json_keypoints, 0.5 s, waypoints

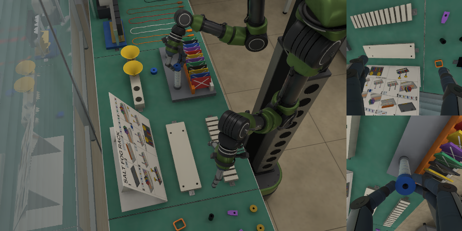R 362 -228 178, -8 12 -99, -86 -51 0, 26, tips 0 -21 144, 12 21 146, -12 23 146. L 366 339 263, 11 -26 -96, 24 94 -23, 126, tips 0 75 145, 12 -74 147, -12 -74 147. Base. Camera 622 785 1299, -13 -55 -83, -97 24 0
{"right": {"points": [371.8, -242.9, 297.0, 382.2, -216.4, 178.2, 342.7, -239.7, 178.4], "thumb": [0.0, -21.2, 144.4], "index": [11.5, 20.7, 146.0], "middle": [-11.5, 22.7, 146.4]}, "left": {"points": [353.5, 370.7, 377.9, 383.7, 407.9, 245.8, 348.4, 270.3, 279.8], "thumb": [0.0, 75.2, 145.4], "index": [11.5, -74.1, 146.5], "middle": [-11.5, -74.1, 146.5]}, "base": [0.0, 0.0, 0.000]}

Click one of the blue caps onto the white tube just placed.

{"right": {"points": [363.7, -229.1, 294.5, 371.2, -213.4, 174.8, 345.0, -228.9, 175.0], "thumb": [0.0, -1.2, 136.8], "index": [11.5, 3.9, 140.1], "middle": [-11.5, 2.2, 138.6]}, "base": [-0.1, 0.0, 0.000]}
